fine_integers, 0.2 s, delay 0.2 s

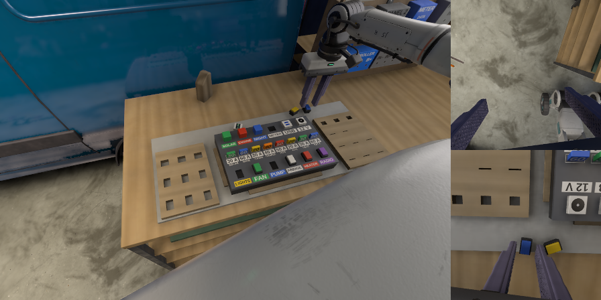R 479 -539 50, 0 0 -100, 33 94 0, 32. L 349 400 276, 0 0 -100, 20 -98 0, 128. Base. Head -28 53. Camera 135 -34 506, 53 -28 -80, -47 -88 0
47858,-53919,4999,-5284,-30933,63,3160,34927,40024,27571,31240,3212,-53,12800,0,0,0,-4874,9336

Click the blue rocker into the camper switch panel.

47821,-53953,3262,-5279,-30939,54,3160,34934,40009,27574,31242,3210,-52,12800,0,-1,-3,-4885,9331
